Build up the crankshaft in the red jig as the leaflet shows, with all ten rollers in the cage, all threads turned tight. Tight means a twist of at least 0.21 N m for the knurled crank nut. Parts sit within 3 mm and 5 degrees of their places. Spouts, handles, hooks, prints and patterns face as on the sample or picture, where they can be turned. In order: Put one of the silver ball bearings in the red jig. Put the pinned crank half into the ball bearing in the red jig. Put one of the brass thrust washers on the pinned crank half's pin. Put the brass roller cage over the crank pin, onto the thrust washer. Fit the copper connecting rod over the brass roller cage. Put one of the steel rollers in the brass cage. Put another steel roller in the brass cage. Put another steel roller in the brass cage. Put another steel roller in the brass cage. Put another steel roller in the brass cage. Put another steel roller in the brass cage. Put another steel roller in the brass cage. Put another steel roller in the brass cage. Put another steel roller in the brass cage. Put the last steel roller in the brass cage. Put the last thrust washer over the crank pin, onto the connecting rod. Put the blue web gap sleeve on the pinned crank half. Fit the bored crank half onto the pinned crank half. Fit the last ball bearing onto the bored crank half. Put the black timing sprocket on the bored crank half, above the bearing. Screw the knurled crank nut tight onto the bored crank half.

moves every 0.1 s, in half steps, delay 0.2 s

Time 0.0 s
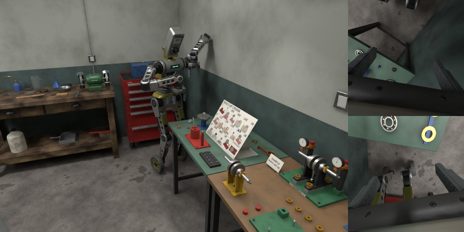C522 R507672737500600500424500435110e438625717 L545629804500600500575500566110e577547862

hold
L500494496498496500500e504504500
L503482490498490500500e512508503
L506468485496480500500e514510502
L506458481496470500500e510508501
L506458481500466500500e505504495
L506462483504464502460e503504488
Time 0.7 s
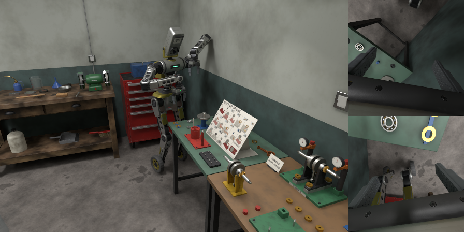C522 R507672737500600500424500435110e438625717 L545622801501600497565501576110e579549863

L506466485506464503500e504504482
L506470487508466503500e507506479
L503474488510466503500e501502480
L503476490512466503500e490494481
L503476492514468504500e486490484
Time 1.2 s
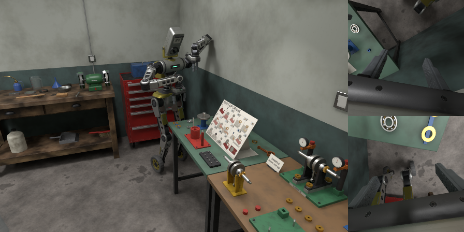C522 R507672737500600500424500435110e438626717 L547613797498600503536497593070e580550858

L501476492514468504500
L501478492512468503500
L503476492512468503500
L503470488512466503500e500502482
L504460482508468503500e501502480
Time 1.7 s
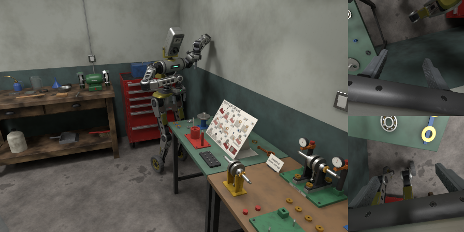C522 R507672737500600500424500435110e438626717 L547606794492599514506486599070e577547854

L507452475500478498500
L510444469489494491500
L510446471481508488500
L509458477479516487500
L508472483483516490500
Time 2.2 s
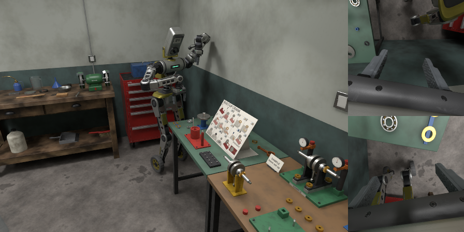C522 R507672737500600500424500435110e438625717 L549593788494599509492491599070e574546851

L505484489489512493500
L503492494
L500498498
hold
hold
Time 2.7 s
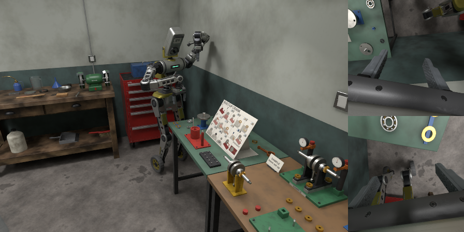C522 R507672737500600500424500435110e438625717 L551589785500600500501500600070e573545852

hold
B500500499
B501500495
B501500489
B501500483
B502500479
B503500474
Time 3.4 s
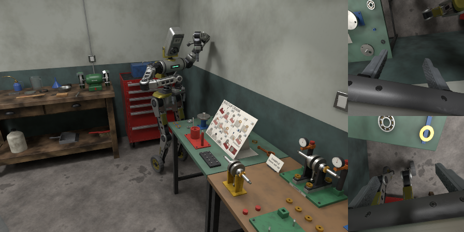C522 R504672736500600500422500437110e435625718 L549589782500600500504500600070e574545849

B503500468
R498500500 B504500463
L498500500 B504500459
B505500454
L500500498498502500500 B505500450
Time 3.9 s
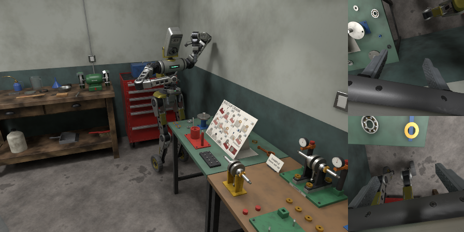C522 R493672732500600500415500448110e421625724 L543589773500600500516500599070e576545836

B506499446
L500500500500500500500 B506499442
B506500437
B506500434
R500500500 B507500431
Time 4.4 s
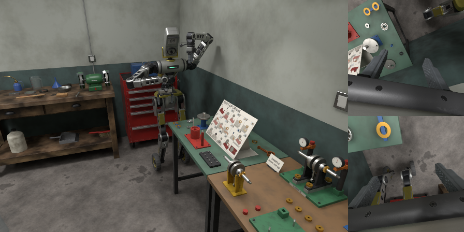C522 R472672729500600500406500467110e401625737 L530589758500600500538500593070e576545813

B507499428
L498500500 B508499425
B508499423
B508500421
B508500419
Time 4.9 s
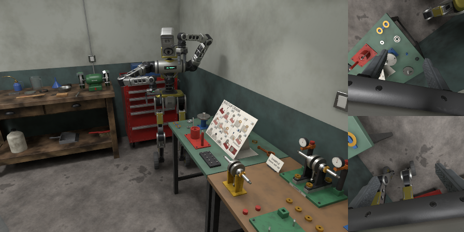C522 R446672733500600500400500495110e379625760 L509589744500600500562500579070e569545784

B508499418
B508499417
R498500502 B508499416
B509500415
B509500415
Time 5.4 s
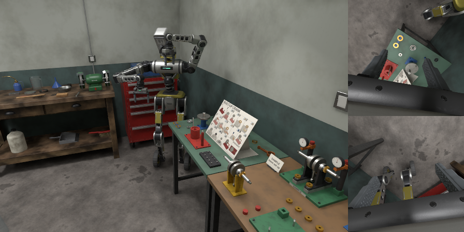C522 R418672746500600500403500526110e363625792 L482589736500600500583500555070e551545755

B508499415
B508499416
B508499417
B509499418
B508500419
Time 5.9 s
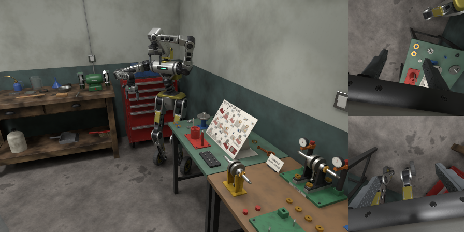C522 R393672769500600500419500558110e358625828 L450589738500600500597500523070e524545733

B508500421
B508499424
B508499427
B507500429
R500500498 B506500432
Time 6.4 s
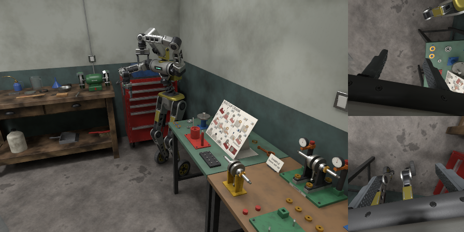C522 R381672792500600500437500578110e364625861 L428589746500600500600500496070e495545721

B506500435
B506499439
B506499443
B506500447
B505500451
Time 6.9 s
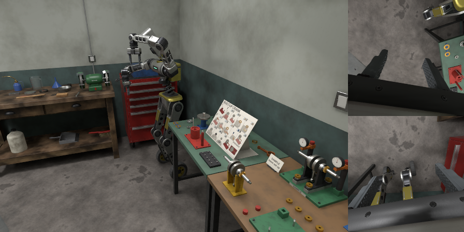C522 R376672816500600500460500592110e376625886 L409589761500600500595500470070e469545719

B504500456
B504500461
B504500465
R500500498 L500500498 B503500470
L500500498 B502500475
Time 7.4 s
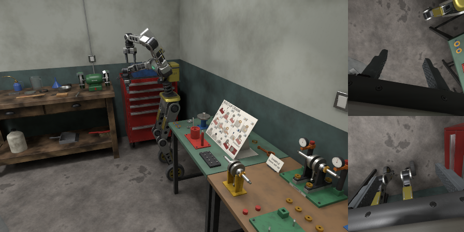C522 R375672831500600500474500597110e387625901 L400589771500600500589500455070e451545720

B502500481
B501500486
L500500498 B501500491
Le506496503
hold
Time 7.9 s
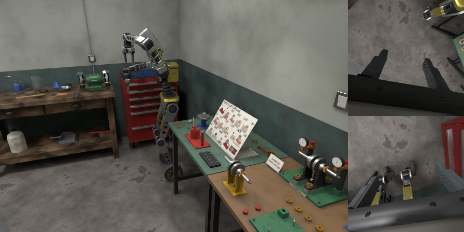C522 R376672836500600500480500598110e393625906 L397589775500600500587500450070e445545722

hold
hold
B497500497
B488500488
B475501474
R504498502 B461501461
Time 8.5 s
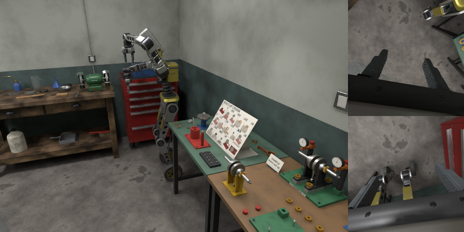C522 R377672837500600500481500598110e396625908 L397589775500600500586500450070e446545723

L506498503 B450502451
R504498502 L504498502 B443503444
B441503441
B442503442
B447503447
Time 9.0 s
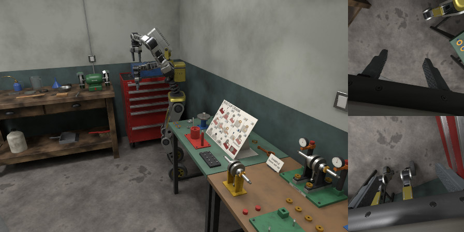C522 R408672857500600500498500600110e443625924 L417589792500600500576500436070e457545733

B456502455
B467501466
R496502500 B480501479
R496502500
L494502497
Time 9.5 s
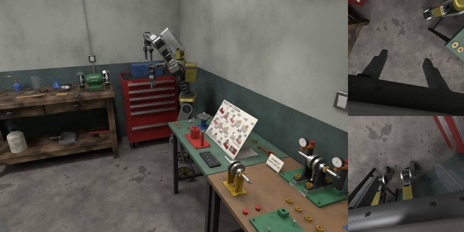C522 R443672870499600500516501599110e482625930 L441588805500600500564500423070e467545739

hold
R500500500
hold
hold
hold
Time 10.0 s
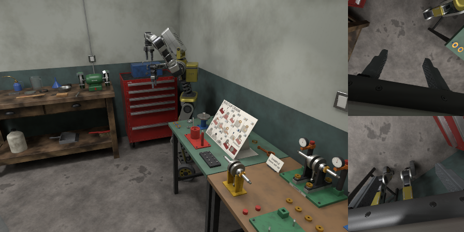C522 R442672870500600500516500599110e482625929 L440589805500600500564500423070e467545739

B500500501
B500500507
B500500517
B500500528
L500500498 B500500538
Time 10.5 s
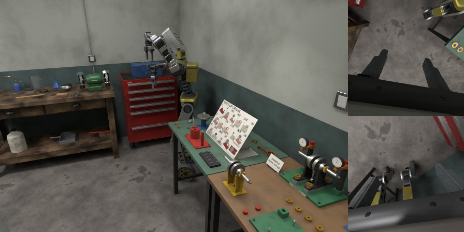C522 R441672869500600500514500599110e479625928 L440589804500600500565500424070e468545737

R500500498 L500500498 B499500547
B499500555
B499500562
R498500500 B500500568
B500500573
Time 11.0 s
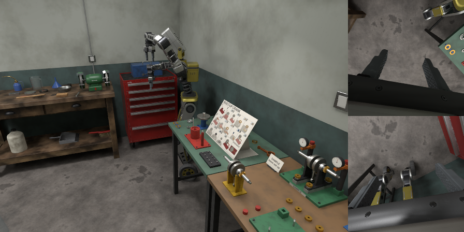C522 R433672853500600500497500600110e458626918 L443589789500600500577500436070e484545728

L500500498 B499500576
B499500578
B499500578
B499500577
R500500500 B499500574
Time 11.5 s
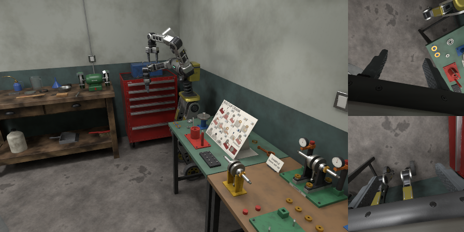C522 R425672825500600500469500595110e431626894 L453589766500600500592500461070e510545720

B500500570
B500500564
B499500558
B499500550
L500500502 B500500541
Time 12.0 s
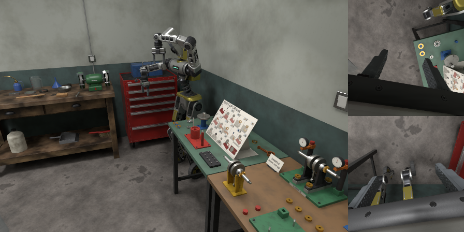C522 R425672798500600500444500583110e413626867 L468589749500600500599500487070e535545719

B500500531
B500500521
R500500502 B500500511
R500500504 L500500502
L498500502
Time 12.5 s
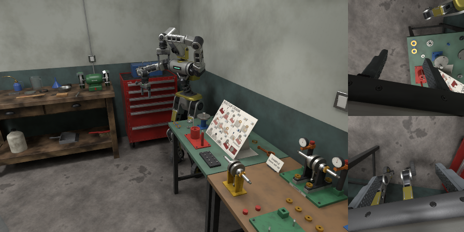C522 R428672786500600500434500575110e408625855 L476589743500600500600500500070e545545721

R500500500
hold
hold
hold
R500502500 L500502500
R500510500e500510500 L500510500e500510500
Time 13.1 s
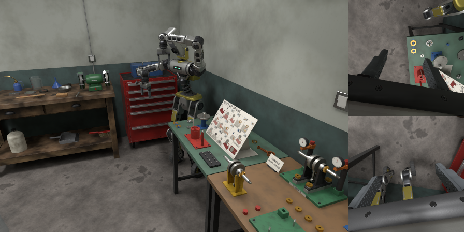C522 R428672786500600500434500575110e408625855 L476589743500600500600500500070e544545721

R500526500e500526500 L500526500e500526500
R500542500e500540500 L500542500e500540498
R500550500e502546500 L500550500e500544496
R500548500e500544500 L500546500e500542498
R500542500e500540500 L500540500e500540500
